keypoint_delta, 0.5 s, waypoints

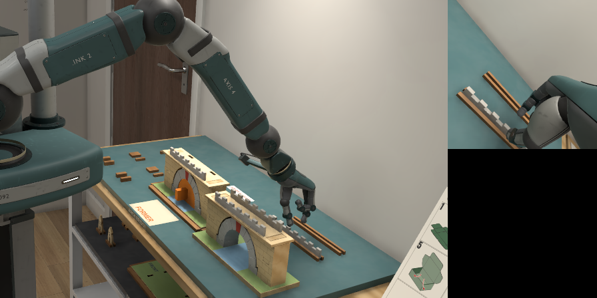R 221 655 1332, 7 99 -11, 86 0 51, 13, tips 15 27 124, 15 67 125, 7 43 74. Base. Camera 732, 2 35 94, 100 -7 0

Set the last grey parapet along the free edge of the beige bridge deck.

R501531498496501498504501502t500500500i500500500m500500500 B500500500
